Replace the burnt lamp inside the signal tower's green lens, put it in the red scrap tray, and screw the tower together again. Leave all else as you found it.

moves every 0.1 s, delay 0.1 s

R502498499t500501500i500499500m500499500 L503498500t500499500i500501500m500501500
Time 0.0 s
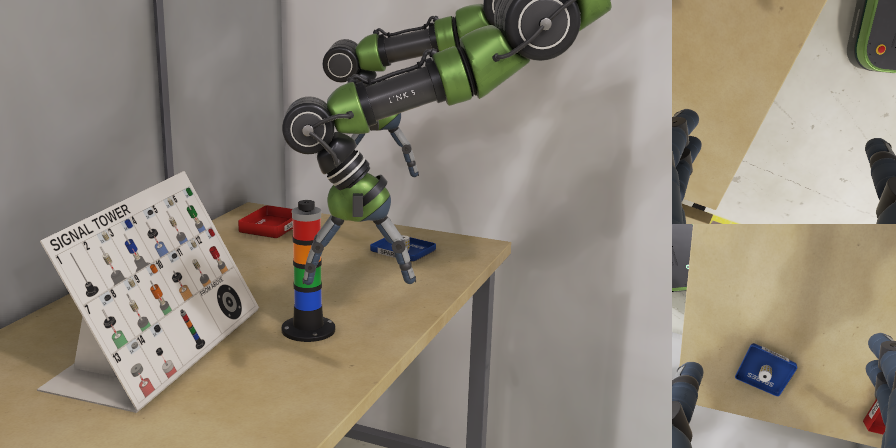C519 R520634715500600500400500507126t500425646i512574647m488574647e583548700 L507634572500600500600500493126t500575645i512426647m488426647e569541574

R495494493499495502500t500509500i500491500m500491500 L500501501497502504500t500491500i500509500m500509500
R485486483497486504500t500512500i500488500m500488500 L494505504492506509500t500488500i500512500m500512500
R473476470494476507500t500511500i500489500m500489500 L490507507486511516500t500489500i500511500m500511500
R465467459493468508500t500510499i500490499m500490499 L486506511482514521500t500489500i500511500m500511500
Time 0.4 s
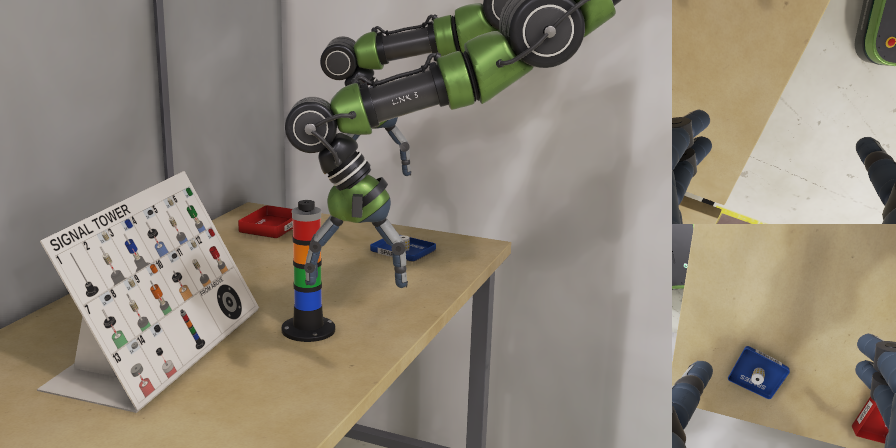C519 R515630710497600497400497494109t500436646i512562647m488562647e582547697 L505635572492599493599507487109t500564646i512438647m488438647e573547577

R462461451492463509500t500511500i500489500m500489500 L487502514480516524500t500489500i500511500m500511500
R464458446492460509500t500511500i500489500m500489500 L489495516479517526500t500489500i500511500m500511500
R468456444493458508500t500512500i500488500m500488500 L493488518479517526500t500489500i500511500m500511500
R473454442494458507500t500511500i500489500m500489500 L498482520479518526500t500489500i500511500m500511500
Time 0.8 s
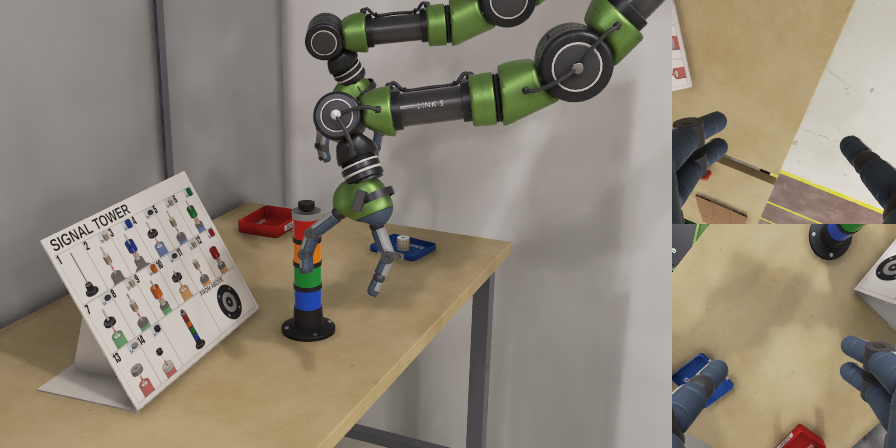C519 R502617693491598484413484452083t500449646i512549647m488549647e578544689 L499635577462589475589528465084t500551646i512450647m488450647e589561584

R478453441495457506500t500511500i500489500m500489500 L502476522479518526500t500499500i500501500m500501500
R482451441496457505500t500511500i500488500m500488500 L507471524479519526500t500487499i500510500m500510500
R487450441497457504500t500512500i500488500m500488500 L511466527480519526500t500497500i500504500m500504500
R491450442498457504500t500512500i500488500m500488500 L516462529480520526500t500496500
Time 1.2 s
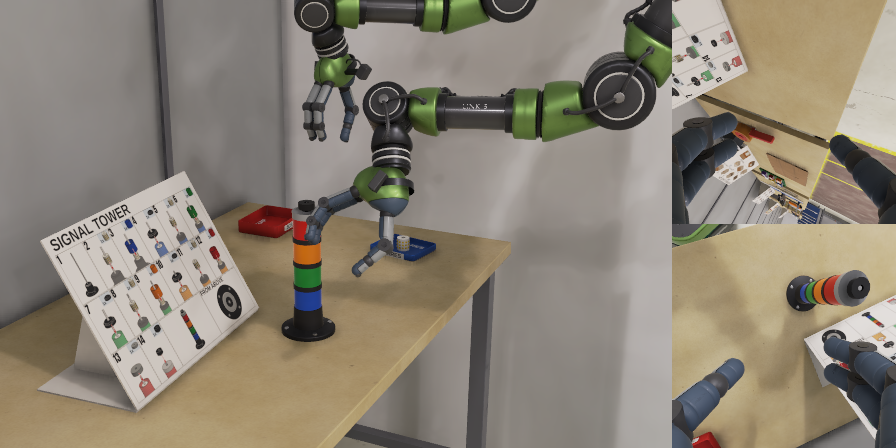C519 R495601673495597476448477418056t500463646i512536647m488536647e576541679 L500626585433566468569540439065t500541646i512459647m488459647e608571587

R496449443500457503500t500506499i500495499m500495499 L520460531480521525500t500486497i500512498m500512498
R500448445502457503500t500521494i500484496m500484496 L524458533480521524500t500500499i500500499m500500499
R504447447503457502500t500507498i500494499m500494499 L527459536480522523500t500503500i500498500m500498500
R507446449504457502500t500520493i500484496m500484496 L530460539480523522500
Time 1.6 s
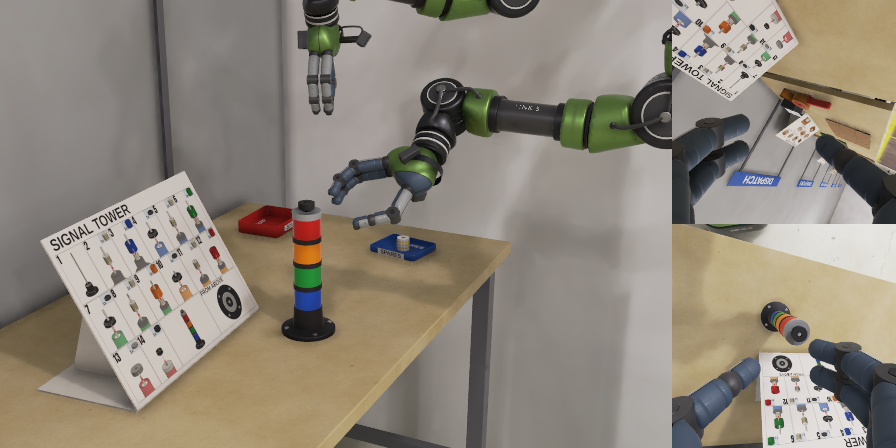C519 R494584654504597477495477403026t500480643i512522645m488522645e575538669 L506611596411538475540539417059t500538645i512462646m488462646e626577585

R511444451506457503500t500492503i500505502m500505502 L534463542479524521500
R515443453508457503500i500506502m500506502 L536467545479525520500
R519441457509458505500 L539472547479525518500
R523440462510460506500 L540478548479526516500
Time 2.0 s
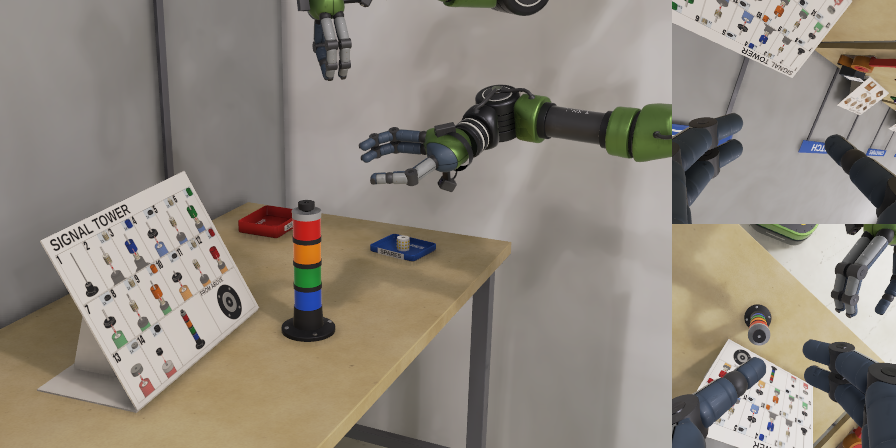C519 R498565638510599489543486411035t500474645i512526646m488526646e577536658 L517599611401513496507522403065t500542645i512460647m488460647e640579578

R525446471509466508500 L538485544481523514500
R525455481507474509500 L532492538484520511500
R520470491504483508500 L523497527489514507500
L512499516494508504500
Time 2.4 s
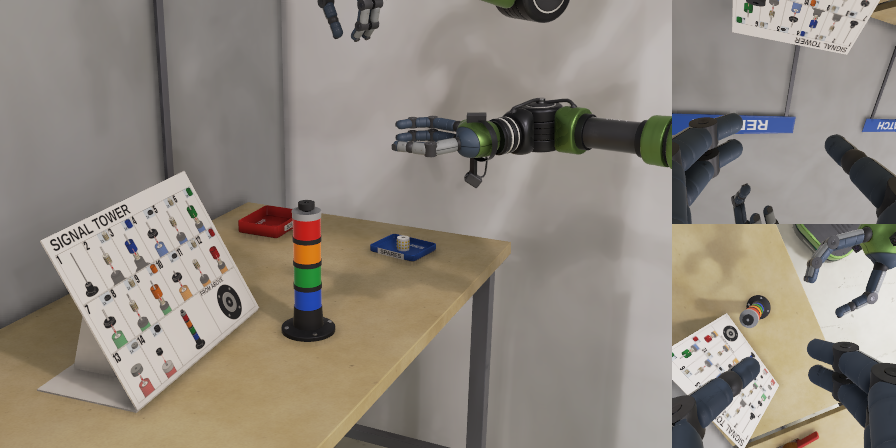C519 R506549630501600500571499430038t500472646i512527647m488527647e583540651 L528595624402501518482502402065t500542645i512459647m488459647e647579572

R505495500 L505500507
hold
R501499501
hold
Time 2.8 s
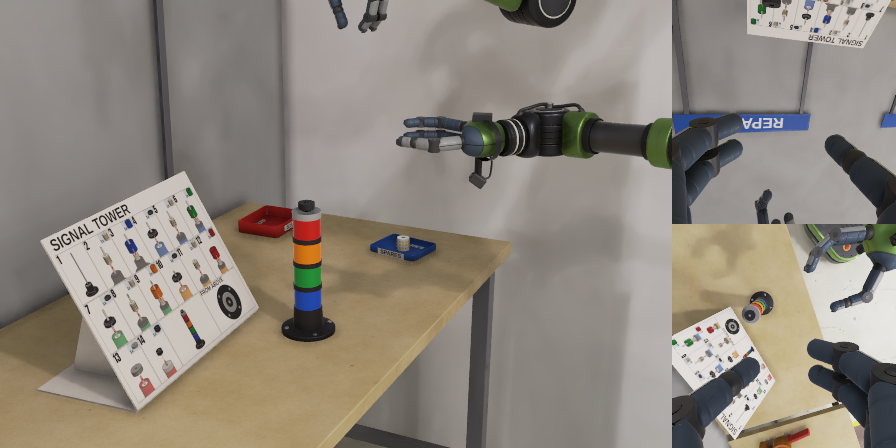C519 R506548630500600500573500432038t500472646i512527647m488527647e584540651 L529595626402500521479500402065t500542645i512459647m488459647e648579572

hold
hold
R503499501 L502499500
R503498501 L502498501
